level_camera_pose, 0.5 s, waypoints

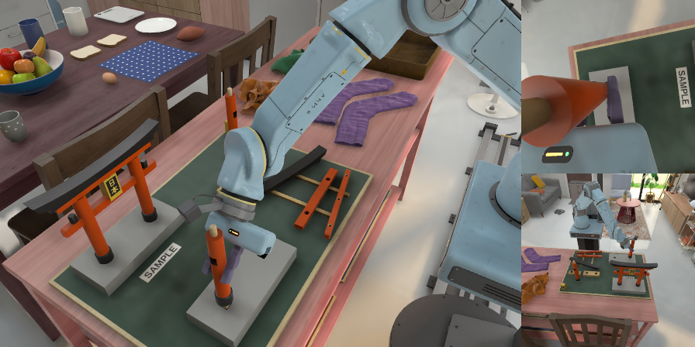R -90 514 362, -36 71 -61, -86 0 51, 24. Base. Camera 660, -2 66 75, 100 3 0
R477628340464571439414500551024 B500500500

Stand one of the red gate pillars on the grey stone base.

R478632340464570438414501551001
